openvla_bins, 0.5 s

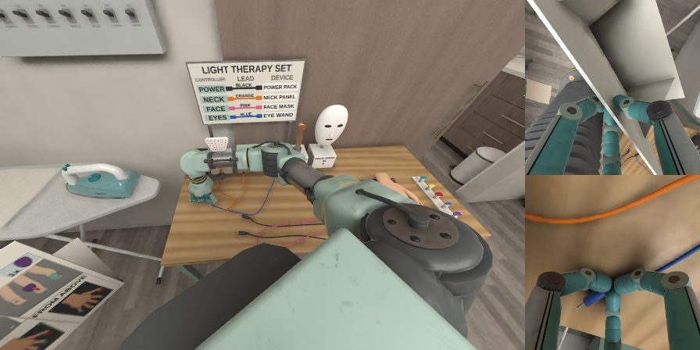R -244 108 755, -7 64 76, -3 76 -65, 5, tips 0 -10 131, 9 6 128, -8 5 131. L -532 255 195, -3 65 76, -82 -45 35, 0, tips 0 9 145, 5 -4 145, -5 -5 145. Base. Head -35 48. Camera 1482, 0 -67 -74

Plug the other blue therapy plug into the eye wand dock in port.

128 124 122 128 128 128 0 128 128 128 128 128 128 128 128 128 128 128 128 128 128 128 53 128 128 128 128 128 128 128 128 128 128 128 128 128 128
